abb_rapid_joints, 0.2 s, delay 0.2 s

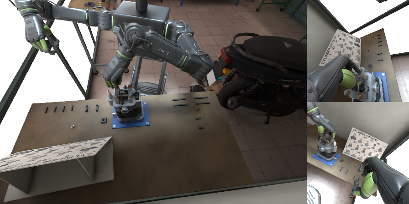R joints 116 72 -76 107 110 -84 27, 407 -269 1094, -9 24 -97, 94 35 0, 15, tips 17 26 107, 17 68 108, 7 43 74, -10 40 66, -21 39 59. L joints 95 26 -64 101 79 -87 34, 470 11 1030, 0 1 -100, -76 65 1, 3, tips 16 -33 124, 17 -57 126, 7 -45 70, -10 -42 62, -22 -40 56. Torso joints 298. Base. Camera 822 246 1498, -54 -10 -83, -24 97 3
T_ROB_R: MoveAbsJ [116.2,72.1,-76.2,107.3,109.8,-84.2,26.7], vmax, fine, tool0;
T_ROB_R: g_MoveTo 15.3;
T_ROB_R: Set_thumb [16.8,25.6,106.5];
T_ROB_R: Set_index [17.1,68.2,107.9];
T_ROB_R: Set_middle [6.7,43.5,74.0];
T_ROB_R: Set_ring [-9.9,40.3,65.8];
T_ROB_R: Set_little [-21.1,39.0,59.5];
T_ROB_L: MoveAbsJ [95.5,25.9,-64.1,101.4,79.0,-86.9,34.2], vmax, fine, tool0;
T_ROB_L: g_MoveTo 3.0;
T_ROB_L: Set_thumb [16.3,-33.0,124.4];
T_ROB_L: Set_index [16.9,-57.2,125.8];
T_ROB_L: Set_middle [7.0,-44.9,69.5];
T_ROB_L: Set_ring [-9.6,-41.6,62.4];
T_ROB_L: Set_little [-21.7,-40.3,56.4];
Set_torso [298.3];
Set_base [0.0,0.0,0.0];

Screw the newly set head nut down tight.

T_ROB_R: MoveAbsJ [116.2,72.0,-76.2,107.3,109.8,-84.2,26.7], vmax, fine, tool0;
T_ROB_R: g_MoveTo 15.6;
T_ROB_R: Set_thumb [16.7,25.4,106.5];
T_ROB_R: Set_index [17.1,68.3,107.8];
T_ROB_R: Set_middle [6.7,43.5,74.1];
T_ROB_R: Set_ring [-9.9,40.5,65.5];
T_ROB_R: Set_little [-21.6,39.0,59.8];
T_ROB_L: MoveAbsJ [95.4,25.9,-64.1,101.4,79.0,-86.8,34.1], vmax, fine, tool0;
T_ROB_L: g_MoveTo 0.0;
T_ROB_L: Set_thumb [13.5,-49.5,119.5];
T_ROB_L: Set_index [19.1,-41.9,120.0];
T_ROB_L: Set_middle [7.0,-44.9,68.8];
T_ROB_L: Set_ring [-9.7,-41.6,62.5];
T_ROB_L: Set_little [-21.4,-40.4,56.0];
